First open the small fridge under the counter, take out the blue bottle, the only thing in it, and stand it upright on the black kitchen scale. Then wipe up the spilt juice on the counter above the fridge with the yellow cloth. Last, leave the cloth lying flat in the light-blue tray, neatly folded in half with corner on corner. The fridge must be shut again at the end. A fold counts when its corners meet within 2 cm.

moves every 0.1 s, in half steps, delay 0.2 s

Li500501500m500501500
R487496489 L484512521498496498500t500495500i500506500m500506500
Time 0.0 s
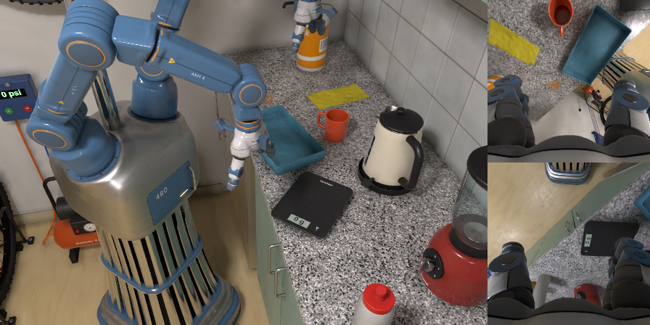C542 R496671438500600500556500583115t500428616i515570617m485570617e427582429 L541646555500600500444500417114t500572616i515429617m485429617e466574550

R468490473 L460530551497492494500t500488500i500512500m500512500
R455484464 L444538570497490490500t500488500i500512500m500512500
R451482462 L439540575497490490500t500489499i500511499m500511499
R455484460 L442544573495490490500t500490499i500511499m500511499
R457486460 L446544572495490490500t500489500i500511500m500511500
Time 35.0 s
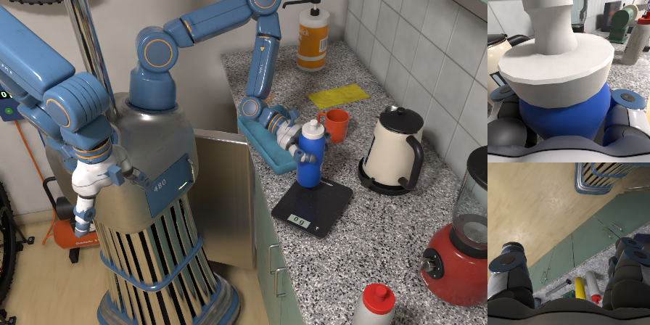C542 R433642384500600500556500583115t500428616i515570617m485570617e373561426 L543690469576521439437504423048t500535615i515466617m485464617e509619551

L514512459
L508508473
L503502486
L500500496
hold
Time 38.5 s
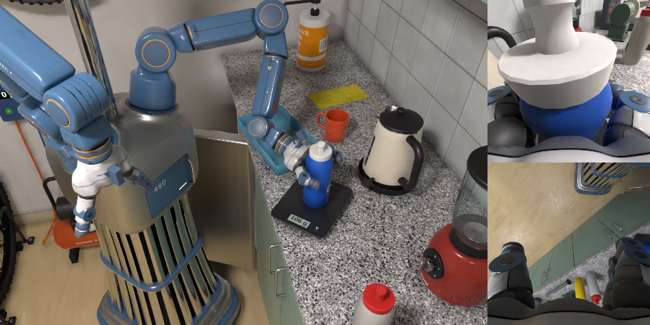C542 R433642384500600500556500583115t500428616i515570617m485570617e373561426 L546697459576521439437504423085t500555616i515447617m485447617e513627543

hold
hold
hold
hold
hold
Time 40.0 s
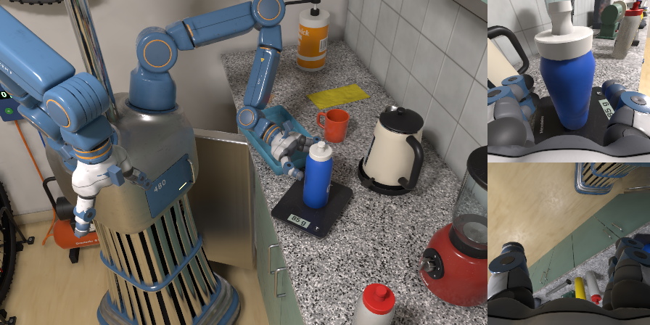C542 R433642384500600500556500583115t500428616i515570617m485570617e373561426 L534695470570521431429504429087t500556616i515446617m485446617e509622553

L463484581504522504500
L476494594513512513500
L489500577515504513500
L497500536
hold
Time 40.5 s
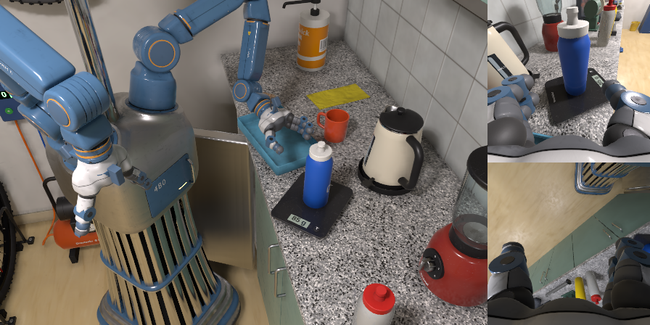C542 R433642384500600500556500583115t500428616i515570617m485570617e373561426 L526692492557531424419503441087t500556616i515446617m485446617e498606568

hold
L502500500
L498500526506500504500t500496500i500505500m500505500
L492502568515500513500
L490502595521500518500t500496500i500505500m500505500
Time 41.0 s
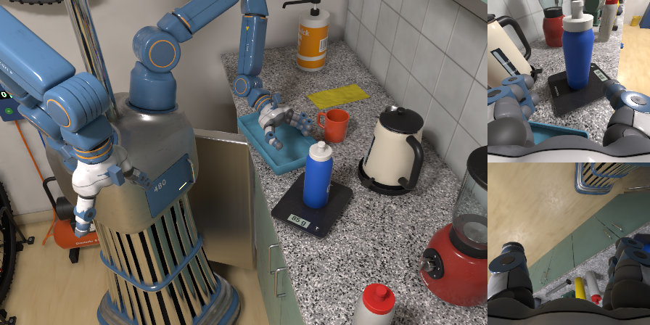C542 R433642384500600500556500583115t500428616i515570617m485570617e373561426 L527693495557534425419503441087t500555616i515446617m485446617e496604568

L489502605521500518500t500496500i500505500m500505500
L489502605521500518500t500496500i500505500m500505500e443446513
L489504603523500518500t500496500i500505500m500505500
L487504603522498520500t500496500i500505500m500505500
L483506603520496520500t500496500i500505500m500505500
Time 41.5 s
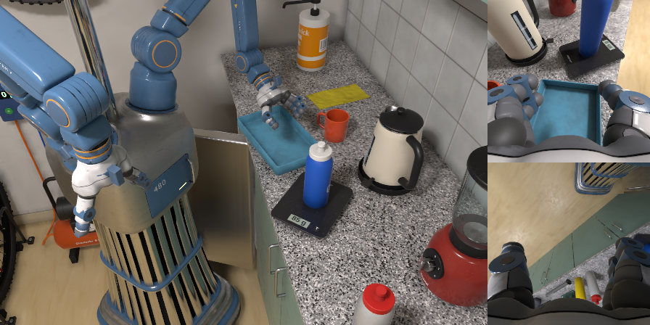C542 R433642384500600500556500583115t500428616i515570617m485570617e373562426 L524693524549557434419502441074t500550616i515453617m485453617e481588572

L475508600517494517500t500495500i500505500m500505500
L470510598517492517500t500495500i500505500m500505500
L466512595515490517500t500495500i500505500m500505500
L460514593513486517500t500495500i500505500m500505500
L454516590513484517500t500495500i500505500m500505500
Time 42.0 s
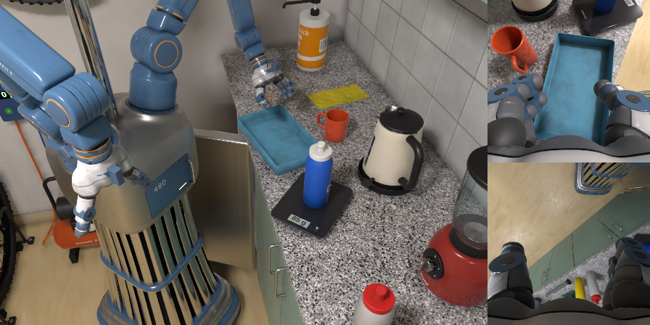C542 R433642384500600500556500583115t500428616i515570617m485570617e373562426 L518696552541575448423499436062t500544616i515459617m485459617e473581572

L448518588511482515500t500495500i500505500m500505500
L445520586509478513500t500495500i500505500m500505500
L441522583509478513500t500495500i500505500m500505500
L439522581507478513500t500494500i500505500m500505500
L439522581507476513500t500494500i500505500m500505500
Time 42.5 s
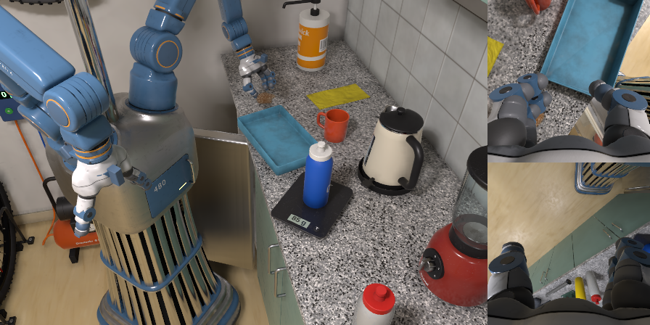C542 R433642384500600500556500583115t500428616i515570617m485570617e373562426 L503701577538585464437496422049t500537616i515466617m485466617e469582576

L439524581507476513500t500494500i500505500m500505500
L439524579507476513500t500494500i500505500m500505500
L439522579507476513500t500494500i500505500m500505500
L439522581507476513500t500494500i500505500m500505500
L437522581507476513500t500494500i500505500m500505500
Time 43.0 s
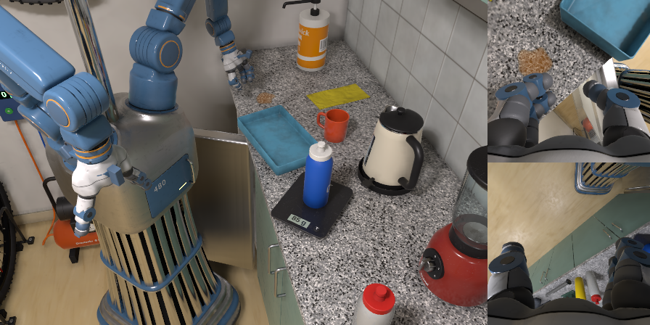C542 R433642384500600500556500583115t500428616i515570617m485570617e373562426 L487707600535591478457495410034t500529616i515472617m485472617e467586582

L437522581507476513500t500494500i500505500m500505500
L435522577507474513500t500494500i500505500m500505500
L430524568507472513500t500494500i500505500m500505500
L421526552507470513500t500494500i500505500m500505500e480524528
L415526531505466510500t500494500i500505500m500505500
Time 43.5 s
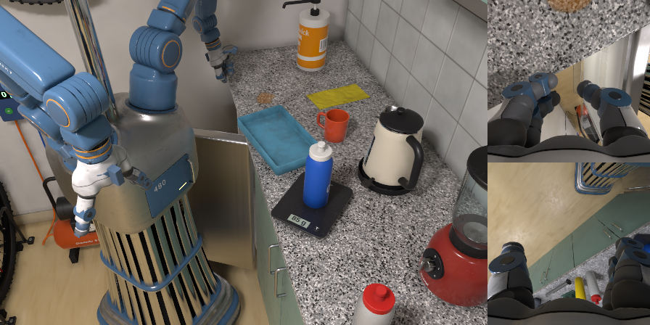C542 R433642384500600500556500583115t500428616i515570617m485570617e373562426 L469714622527596492481497402020t500521616i515478618m485478618e466594590

L411524507505464508500t500494500i500506500m500506500
L412522478503464506500t500494500i500506500m500506500
L415520457502466504500t500494499i500506500m500506500
L419518443500468502500t500494499i500507502m500507502
L421518435500468500500t500495499i500507501m500507501
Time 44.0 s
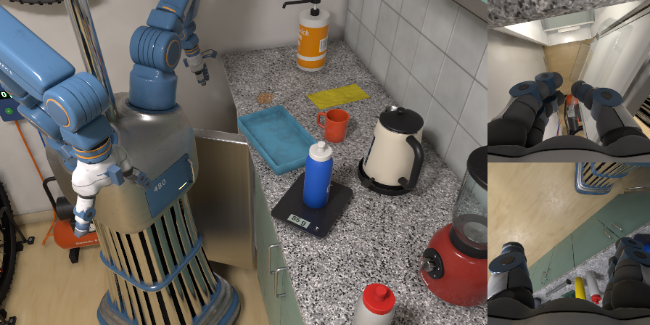C542 R433642384500600500556500583115t500428616i515570617m485570617e373561426 L445721621521598503515500401006t500513617i515485618m485485618e457598596

L422518431500468500500i500507500m500507500
L422518431500468500500t500498500i500507499m500507499e480532522
L424518431500468500500t500499499i500502499m500502499e484544527
L424516431500470500500t500497498i500503499m500503499e484556529
L421516433500468500500t500497498e481568531
